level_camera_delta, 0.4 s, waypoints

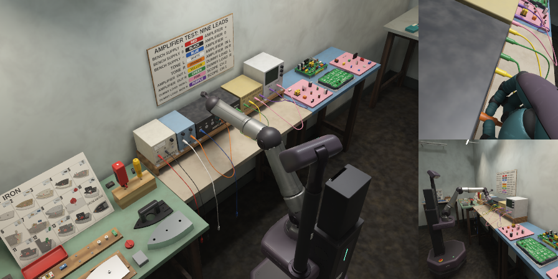R -13 1207 1537, -23 95 19, 78 7 63, 0, tips 15 37 106, 19 55 108, 7 45 63, -10 43 56, -22 42 51. Base. Camera 2113, -4 65 76, 100 6 0

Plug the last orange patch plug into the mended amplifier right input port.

R490499506500499500500t504519488i505481485m500500500r500500500l501499501 B500500500
